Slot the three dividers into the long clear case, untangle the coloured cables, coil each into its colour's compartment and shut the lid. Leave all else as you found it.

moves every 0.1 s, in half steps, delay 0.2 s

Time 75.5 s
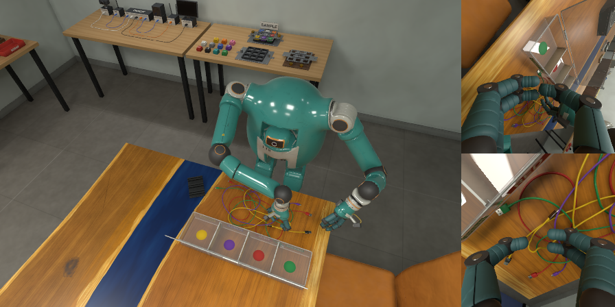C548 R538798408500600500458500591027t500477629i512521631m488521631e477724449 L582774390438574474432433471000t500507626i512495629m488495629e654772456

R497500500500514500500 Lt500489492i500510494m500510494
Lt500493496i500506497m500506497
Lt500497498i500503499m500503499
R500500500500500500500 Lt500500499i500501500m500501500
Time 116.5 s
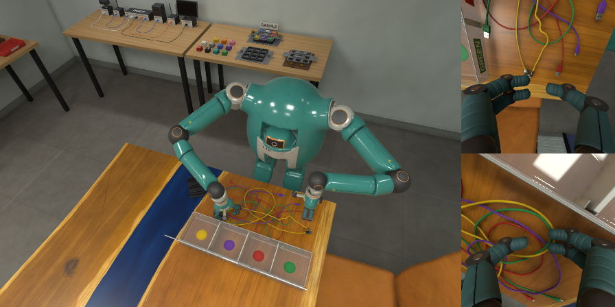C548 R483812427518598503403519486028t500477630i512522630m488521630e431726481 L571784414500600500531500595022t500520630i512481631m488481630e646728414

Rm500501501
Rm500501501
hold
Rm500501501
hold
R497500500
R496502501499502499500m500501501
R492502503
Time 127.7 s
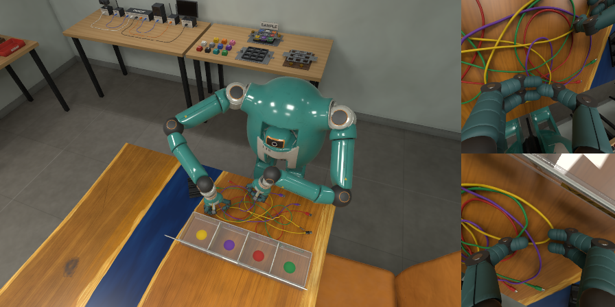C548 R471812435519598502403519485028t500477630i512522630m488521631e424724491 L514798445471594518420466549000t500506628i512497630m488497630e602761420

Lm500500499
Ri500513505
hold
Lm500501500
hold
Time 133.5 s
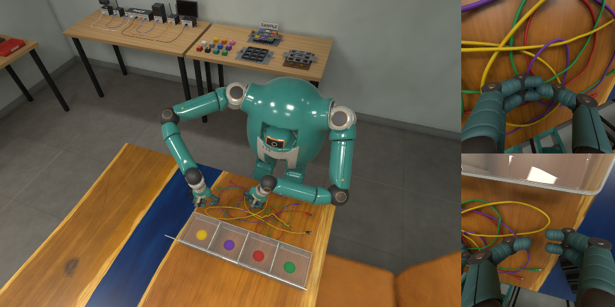C548 R458804439515599500407514534020t500481629i512517630m488518630e419717501 L512812446471594517420466550000t500506628i512498630m488498629e602766424

R510496501507582507500t500500501i500500501m500499501e503494491 L499504501
R510496501507582507500
R511494500507580507500
R510496501510580507500t500501500
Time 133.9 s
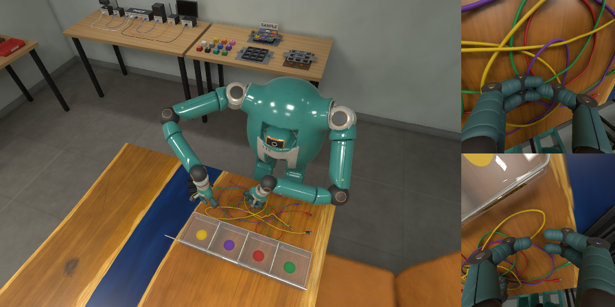C548 R460803439509600497444508582018t500482629i512517631m488516631e420716500 L512812446471594517420466550000t500506628i512498629m488498629e602766424

R510496501509572506500
R508498500504554504500
R504500501503534503500
R500500500503518503500
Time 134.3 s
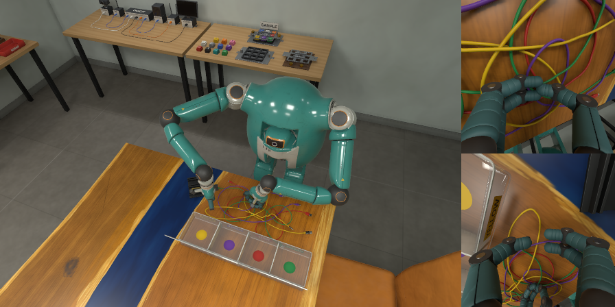C548 R462801440503600499496501600017t500482629i512517631m488516631e421718497 L512812446471594518420466550000t500506628i512498629m488498629e602766424

R500500500501510501500
hold
hold
hold
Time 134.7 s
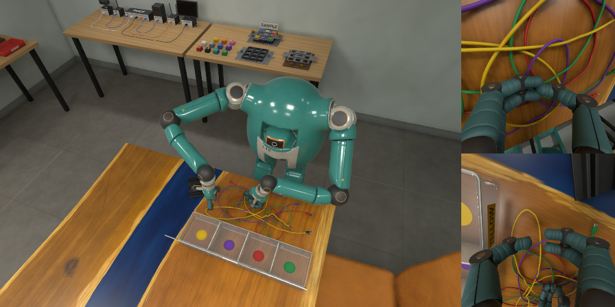C548 R463801440501600500509500600017t500483629i512517631m488516631e421718497 L512812446471594517420466550000t500506628i512498629m488498629e602766424

R499516501500498500500
R499532501501496501500
R499536501501496501500
R499534499
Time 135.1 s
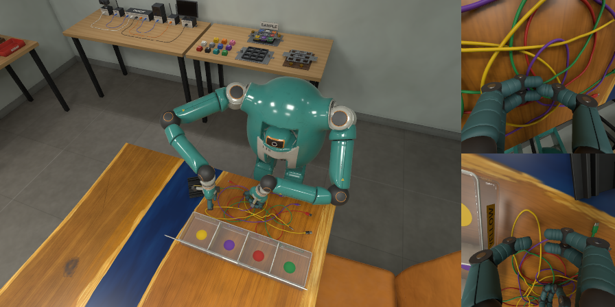C548 R462804440501600500508500600017t500483629i512517631m488516631e422720496 L512812446471594517420466550000t500506628i512498629m488498629e602766424

R500530500
R500524500
R499514499
hold
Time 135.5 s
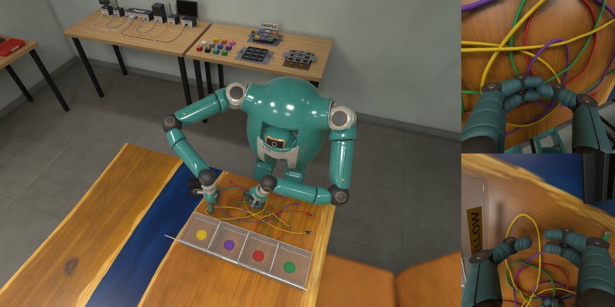C548 R462811440500600500507500600017t500483629i512517631m488516631e423724495 L512812446471594517420466550000t500506628i512498629m488498629e602766424

hold
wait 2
R500504500
R500508500
R500510500
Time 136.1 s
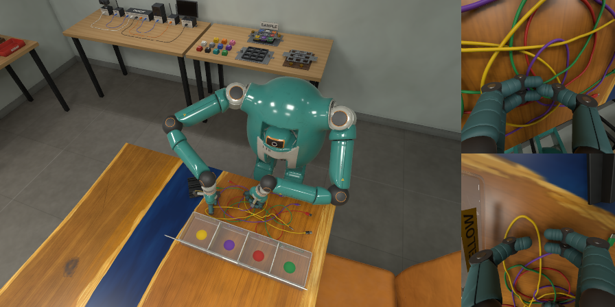C548 R462812440500600500507500600017t500483629i512517631m488516631e423724495 L512812446471594517420466550000t500506628i512498629m488498629e602766424

R500508500
R500500500
hold
hold
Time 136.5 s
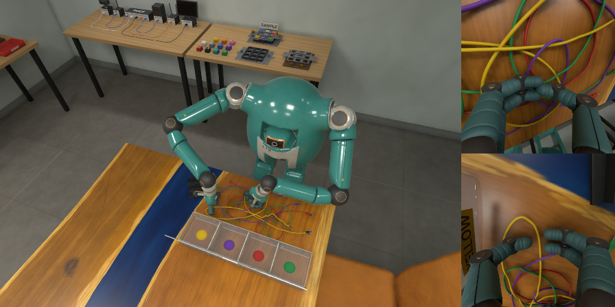C548 R462813440500600500507500600017t500483629i512516631m488516631e423725495 L512812446471594517420466550000t500506628i512498629m488498629e602766424

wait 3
Rt500502500i500497500m500497500
Rt500505500i500495500m500495500
Ri500495500m500495500
Rt500504500i500495500m500495500
Rt500503500i500495500m500495500
Rt500503500i500495500m500495500
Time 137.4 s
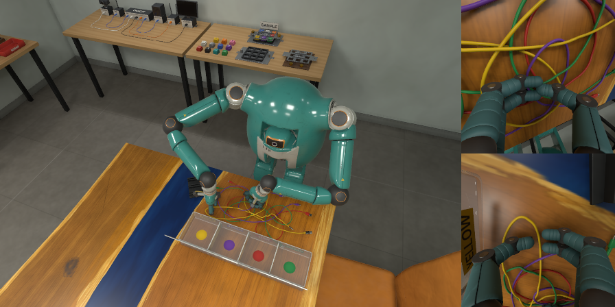C548 R462813440500600500507500600008t500487629i512512631m488512631e423725495 L512812446471594517420466550000t500506628i512498629m488498629e602766424

Rt500503500i500495500m500495500
Rt500504500i500495500m500494500
R500502500t500504500i500495500m500494500
Rt500504500i500495500m500495500
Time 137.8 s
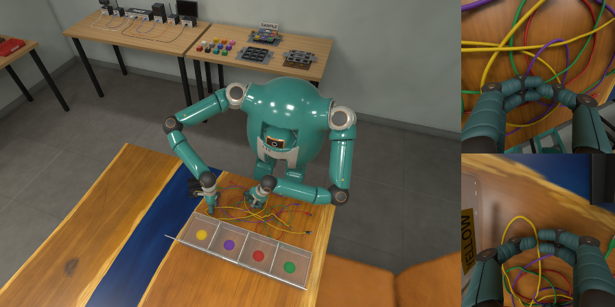C548 R462813440500600500507500600000t500490630i512506631m488506631e423725495 L512812446471594517420466550000t500506628i512498629m488498629e602766424

R500504500t500505499m500496499
Rt500503499i500496499
R499504501t500503498i500497498m500497498
Rt500504497i500496497m500495497
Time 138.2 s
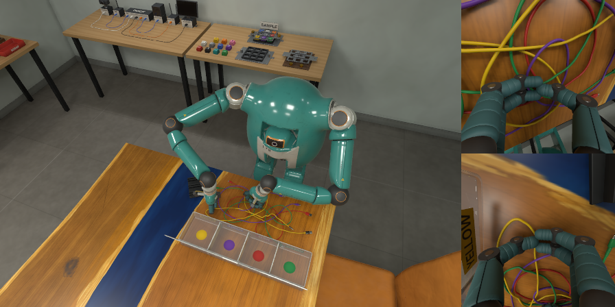C548 R462813440500600500507500600000t500492630i512503631m488503632e423725495 L512812446471594517420466550000t500506628i512498629m488498629e602766424

Rt500506495i500495496m500494496
Rt500506496i500495497
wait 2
R492488503
R480476506
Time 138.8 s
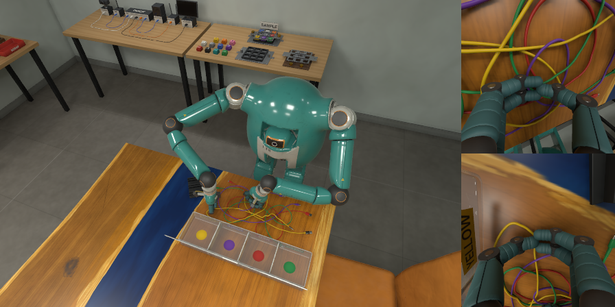C548 R462813440500600500507500600000t500492630i512502631m488503631e423725495 L512812446471594517420466550000t500506628i512498629m488498629e602766424

R466474509
R455480512
R448482513
R445484514
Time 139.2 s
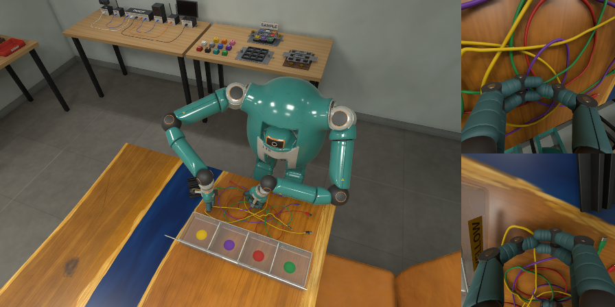C548 R457808442500600500507500600000t500492630i512502631m488503631e420720500 L512812446471594517420466550000t500506628i512498629m488498629e602766424

R445488514
R445490511
R445490511
R444492509
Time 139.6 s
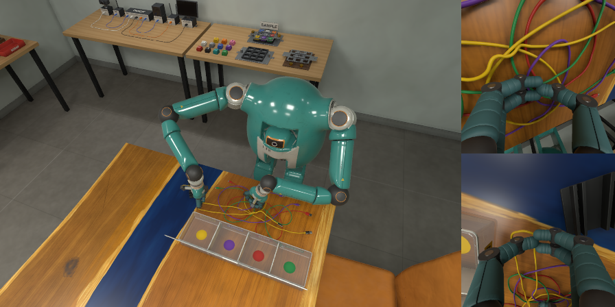C548 R445805445500600500507500600000t500492630i512502631m488503631e418716507 L512812446471594517420466550000t500506628i512498629m488498629e602766424

R444494509
R446496509
R453496508
R462496505
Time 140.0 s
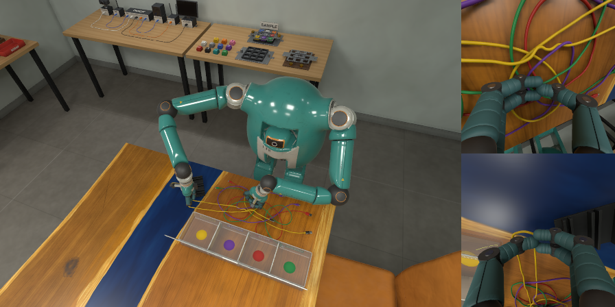C548 R433803447500600500507500600000t500492630i512502630m488503631e416713513 L512812446471594517420466550000t500506628i512498629m488498629e602766424

R479498502
R493500502
hold
hold
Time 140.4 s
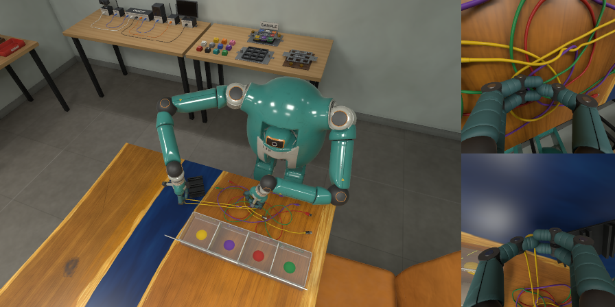C548 R426803448500600500507500600000t500492630i512501630m488503631e416712514 L512812446471594517420466550000t500506628i512498629m488498629e602766424

hold
hold
hold
hold
